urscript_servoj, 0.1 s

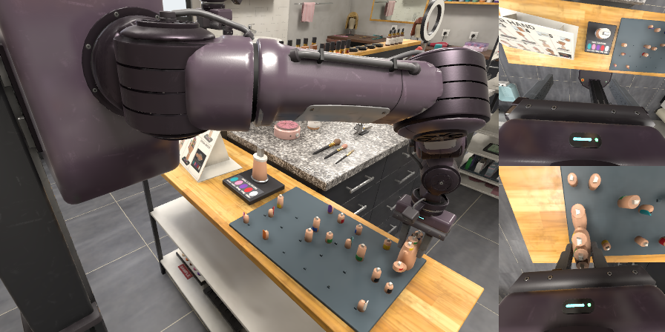R joints 87 36 -125 57 -57 17 -68, 577 -363 907, 0 0 -100, -7 100 0, 34. L joints 154 40 -136 109 -79 43 143, 443 244 1278, 0 0 -100, 0 -100 0, 110. Torso joints 859. Base. Camera -60 -511 1437, 55 66 -51, 77 -64 1
servoj([1.5171, 0.6313, -2.1882, 0.9877, -0.9867, 0.2973, -1.1798]) # right
rq_move(176) # right
servoj([2.6929, 0.6960, -2.3760, 1.8954, -1.3796, 0.7502, 2.4996]) # left
rq_move(0) # left
set_torso([0.859])
set_base([0.000, 0.000, 0.0000])

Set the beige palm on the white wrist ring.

servoj([1.5173, 0.6316, -2.1877, 0.9898, -0.9874, 0.2968, -1.1787]) # right
rq_move(255) # right
set_base([0.000, 0.000, 0.0003])
